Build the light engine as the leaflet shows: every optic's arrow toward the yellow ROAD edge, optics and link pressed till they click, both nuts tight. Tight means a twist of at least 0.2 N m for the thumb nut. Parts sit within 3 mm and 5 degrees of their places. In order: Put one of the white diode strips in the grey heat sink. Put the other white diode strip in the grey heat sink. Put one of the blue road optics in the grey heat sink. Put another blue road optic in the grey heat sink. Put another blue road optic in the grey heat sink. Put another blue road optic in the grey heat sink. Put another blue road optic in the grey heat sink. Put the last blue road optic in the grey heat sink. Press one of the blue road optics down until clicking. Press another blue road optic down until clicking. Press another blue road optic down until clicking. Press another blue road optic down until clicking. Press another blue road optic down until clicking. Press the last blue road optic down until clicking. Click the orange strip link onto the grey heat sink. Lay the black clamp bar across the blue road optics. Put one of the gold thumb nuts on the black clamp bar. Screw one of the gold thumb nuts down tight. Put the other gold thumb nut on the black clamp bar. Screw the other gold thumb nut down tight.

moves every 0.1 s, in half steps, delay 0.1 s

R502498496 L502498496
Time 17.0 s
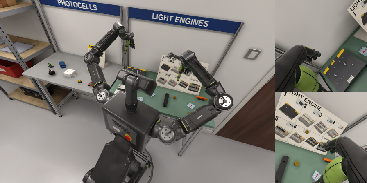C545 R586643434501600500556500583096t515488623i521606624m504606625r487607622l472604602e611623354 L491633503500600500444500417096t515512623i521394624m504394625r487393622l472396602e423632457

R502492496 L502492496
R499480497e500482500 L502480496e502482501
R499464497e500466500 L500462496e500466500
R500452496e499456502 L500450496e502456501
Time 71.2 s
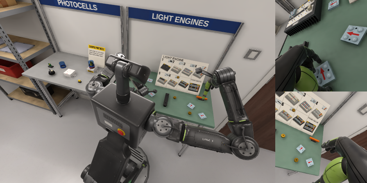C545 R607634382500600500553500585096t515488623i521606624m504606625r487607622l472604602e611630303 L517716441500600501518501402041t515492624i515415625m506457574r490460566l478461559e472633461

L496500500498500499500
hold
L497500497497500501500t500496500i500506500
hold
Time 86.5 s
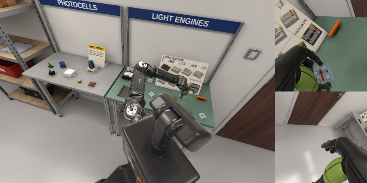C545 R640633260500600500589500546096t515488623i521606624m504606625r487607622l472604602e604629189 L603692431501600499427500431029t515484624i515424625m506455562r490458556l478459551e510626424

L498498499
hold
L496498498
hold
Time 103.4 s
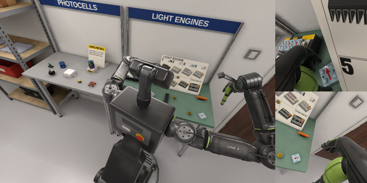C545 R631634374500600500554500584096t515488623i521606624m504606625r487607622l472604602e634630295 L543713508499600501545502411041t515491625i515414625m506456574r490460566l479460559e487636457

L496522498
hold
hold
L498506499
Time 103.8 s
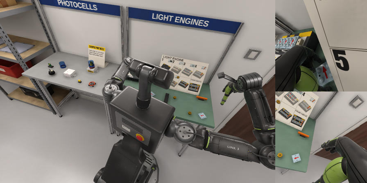C545 R630633374500600500554500584096t515488623i521606624m504606625r487607622l472604602e634630295 L543716508499600501545502411041t515491625i515414625m506456574r490460566l479460559e488639457

hold
Lt501500500
hold
L496502498500500500500
L496500498498500499500t501496500i499505500
hold
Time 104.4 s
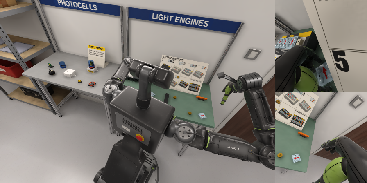C545 R630634374500600500554500584096t515488623i521606624m504606625r487607622l472604602e634630295 L543716508500600501545501411041t514492624i516414625m506456574r490460566l479460559e488639457

L497500497498500499500t500496500i500505500
L497500497t500497500i500505500
Lt500497500i501505500
Lt500497500i500505500
Lt500497500i500505500
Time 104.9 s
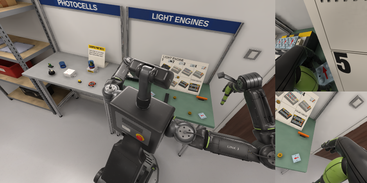C545 R630634374500600500554500584096t515488623i521606624m504606625r487607622l472604602e634630295 L543716508500600500545500411033t515486624i515419625m506456574r490460566l479460559e487639458

Lt500496500i500505500
Lt500496500i500505500
Lt500500499i500501500
Lt500496500i501505500m500500499r500500499
Lt500492499i501510499m500500497r500500497l500500497
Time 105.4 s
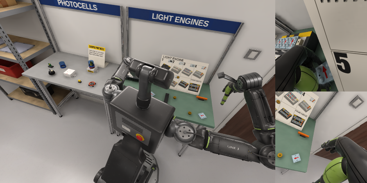C545 R631634374500600500554500584096t515488623i521606624m504606625r487607622l472604602e634630295 L543716508500600500545500411030t515484624i515421625m506456574r490460566l479460559e487639458

Lt501490499i502512499
Lt501489498i501513498m500500497r500500497
L499498497m500500497r500500497l501500498
L499484497m500500497r500500497l501499498
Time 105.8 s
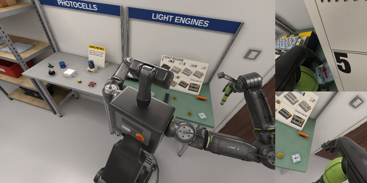C545 R630634374500600500554500584096t515488623i521606624m504606625r487607622l472604602e634630295 L543716508500600500545500411028t515483624i515422625m506456571r490460563l479460557e487639458

L496462498m500500497r500500497l501499498
L486432503501504498500m500500497r500500497l500500498e475456502
L472412505501510498500
L443412512500520500500m500500497r500499497l500500498
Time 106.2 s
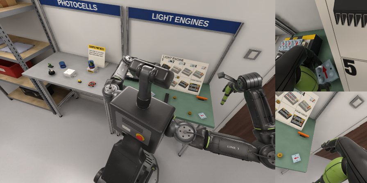C545 R631634375500600500554500584096t515488623i521606624m504606625r487607622l472604602e634630295 L542708508500600500544500410028t515483624i515423625m506456568r490460560l479460554e485634458

L414428518497528501500
L392456523498536499500m500500497l500499498e373472496
L382484526500540500500e367490487
L378498526500540500500m500499498r499499499e368510478
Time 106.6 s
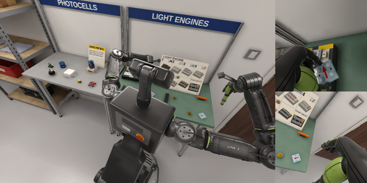C545 R630633374500600500554500584096t515488623i521606624m504606625r487607622l472604602e634629294 L525693512500600500525500403028t515483624i515423625m506456565r491459557l479459552e462624458

L378498526500542500500e373516467
L378496526500542500500e384522461
L383500524500540500500r500498499l500499500e395532455
L404506520502532501500e424534463
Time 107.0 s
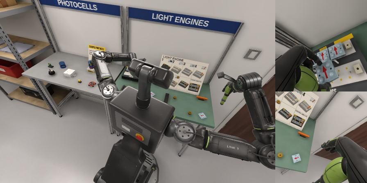C545 R630633375500600500554500584096t515488623i521606624m504606625r487607622l472604602e634629295 L496693518500600499490499401029t515483624i515423625m506455563r490458556l478459551e429629449

L431510514502524501500e454528476
L464506508
L488502502500504500500
hold
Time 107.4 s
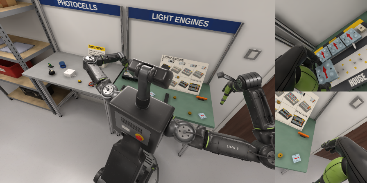C545 R630633375500600500554500584096t515488623i521606624m504606625r487607622l472604602e634629295 L483696521499600500475500403029t515483624i515423625m506455563r490457556l478458551e422633445

hold
L499496497
hold
L500496496
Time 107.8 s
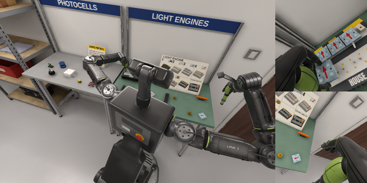C545 R630633375500600500554500584096t515488623i521606624m504606625r487607622l472604602e634629295 L483695521499600500475500403029t515483624i515423625m506455563r490457556l478458551e422633445

L502496494
hold
hold
hold
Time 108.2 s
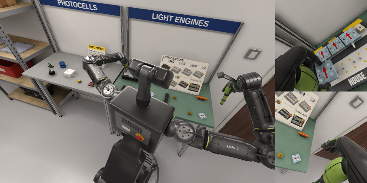C545 R630633375500600500554500584096t515488623i521606624m504606625r487607622l472604602e634629295 L484695521499600500475500403029t515483624i515423625m506455563r490457556l478458551e422633445

L497504501
L497512503501500498500
L497522501
L498528499
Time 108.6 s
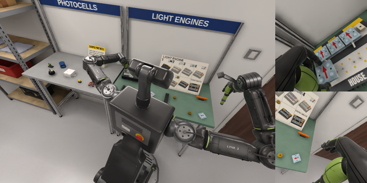C545 R630633375500600500554500584096t515488623i521606624m504606625r487607622l472604602e634629295 L483698521500600500475500403029t515483624i515423625m506455563r490457556l478458551e422634445

L501524498
L501514498
L499510497
L498510499
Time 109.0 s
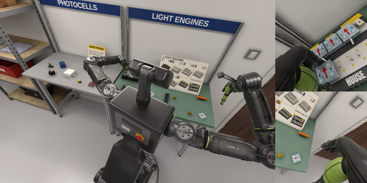C545 R630633375500600500554500584096t515488623i521606624m504606625r487607622l472604602e634629295 L483703521500600500475500403029t515483624i515423625m506455563r490457556l478458551e423635446

L498506499
hold
hold
Lt500491499i501508499
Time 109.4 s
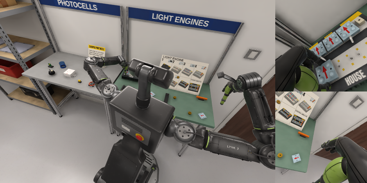C545 R630633375500600500554500584096t515488623i521606624m504606625r487607622l472604602e634629295 L483704521500600500475500403029t515483624i515423625m506455563r490457556l478458551e423635446

Lt500497500i500503500
L499498497t500501500i500499500
Lt500503500i500497500
Lt500504500i500496500
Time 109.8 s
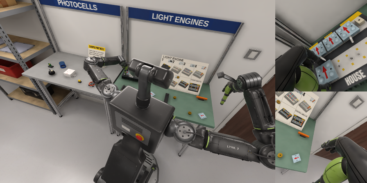C545 R630633375500600500554500584096t515488623i521606624m504606625r487607622l472604602e634629295 L483704521500600500475500403031t515485624i514422625m506455563r490457556l478458551e423635446

hold
Lm500501503r500502502l500501502
Lm500501506r500501504
L501494498t500504500i500496500m500500507r500502507l501502505
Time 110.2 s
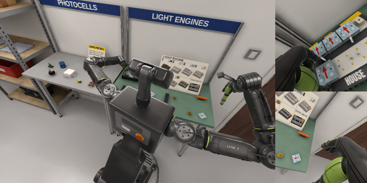C545 R630633375500600500554500584096t515488623i521606624m504606625r487607622l472604602e634629295 L483704521500600500475500403035t515488624i514418625m506456565r490458558l478459553e423635446

L501482498m500500506l500501503
L502466494500498500500m500500506r500500504
L514452482500492500500r500500502l501502503
L532446466500486500500r500500502
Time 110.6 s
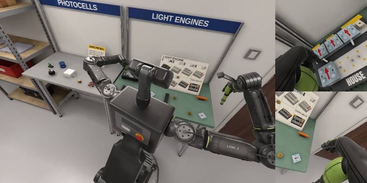C545 R630633375500600500554500584096t515488623i521606624m504606625r487607622l472604602e634629295 L485698520500600500478500403041t515491624i514415625m506456573r490459563l478460556e422634445

L554464440500476500500l501501503e518480510
L572488422500468500500i501500500r500500502e535478519
L582498415499464502500r500501501e555480530
L583502414499464502500r500501501e570478534
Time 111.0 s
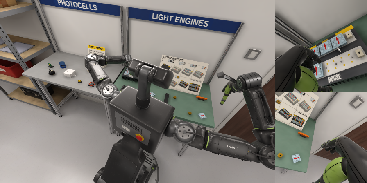C545 R630634375500600500554500584096t515488623i521606624m504606625r487607622l472604602e634629295 L497694507500600500496500400041t515492624i515415625m506456574r490459565l479461559e426631447

L581506413500464500500
L578514414497464501500
L578520414497464501500
L579524416500464500500e619498527
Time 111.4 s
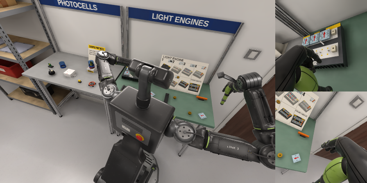C545 R630633375500600500554500584096t515488623i521606624m504606625r487607622l472604602e634630295 L516696487500600500527501404041t515492624i515415625m506456574r490460566l479461559e449627456

L577526416500464500500e623500518
L577524416498464499500
L577524416497464501500
L573524420497466501500
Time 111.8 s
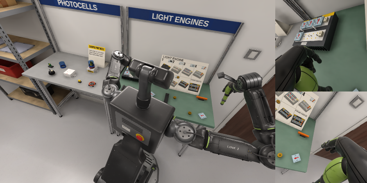C545 R631634374500600500554500584096t515488623i521606624m504606625r487607622l472604602e634630295 L534702468499600501552501414041t515492624i515415625m506456574r490460566l479461559e476630459

L559520434498472499500
L541514450500478500500e572506483
L520506474500488500500e542492488
L505500493
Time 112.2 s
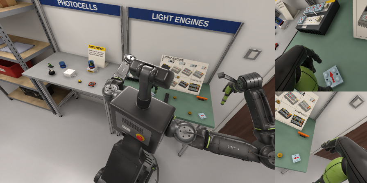C545 R631633374500600500554500584096t515488623i521606624m504606625r487607622l472604602e634629295 L544706457499600501565501424041t515492624i515415625m506456574r490460566l479461559e492632456

hold
hold
hold
hold
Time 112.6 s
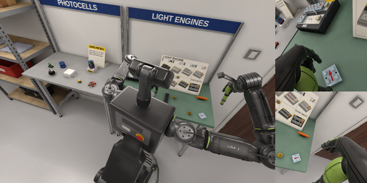C545 R630633374500600500554500584096t515488623i521606624m504606625r487607622l472604602e634629295 L544706458499600500565501424041t515492624i515415625m506456574r490460566l479461559e492632456

hold
L497500501
hold
hold
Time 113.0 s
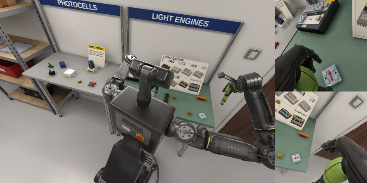C545 R631634374500600500554500584096t515488623i521606624m504606625r487607622l472604602e634629295 L544706458499600500565501424041t515492624i515415625m506456574r490460566l479461559e492632456

hold
L497514501501502498500
L497530501503506499500
L496538500
L497536501
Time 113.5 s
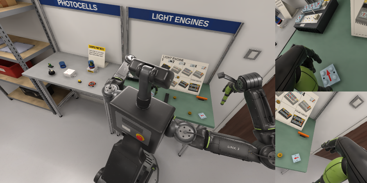C545 R631634374500600500554500584096t515488623i521606624m504606625r487607622l472604602e634629295 L544710458500600501563501423041t515492624i515415625m506456574r490460566l479461559e492634456

L498530499
L498522499
hold
L496502498
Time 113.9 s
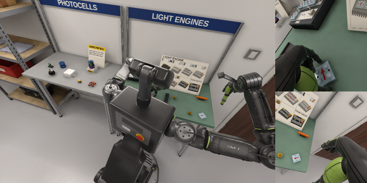C545 R631634374500600500554500584096t515488623i521606624m504606625r487607622l472604602e634629295 L544716458500600501563501422041t515492624i515415625m506456574r490460566l479461559e493639456

hold
hold
L496500500498500499500
L496500500496500498500t501495500i500506500
